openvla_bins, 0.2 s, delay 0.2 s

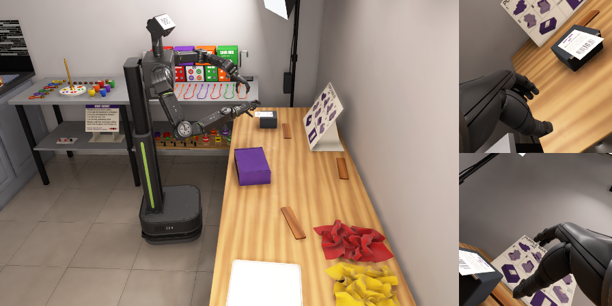R 159 -267 2179, 79 28 54, 47 -84 -26, 79, tips 12 -7 104, 20 85 105, 5 85 105, -8 34 56, -18 33 50. L 87 -417 2416, 3 86 51, -99 -3 10, 50, tips 13 -8 105, 18 -71 105, 4 -71 105, -10 -71 102, -23 -73 92. Base. Camera 1037, -3 -86 -51

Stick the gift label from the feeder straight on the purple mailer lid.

117 121 150 128 141 147 137 128 133 128 128 122 128 128 122 128 128 128 128 128 128 128 128 128 128 128 128 128 158 128 128 128 128 128 128 128 128 128 128 128 128 128 128 128 128 128 128
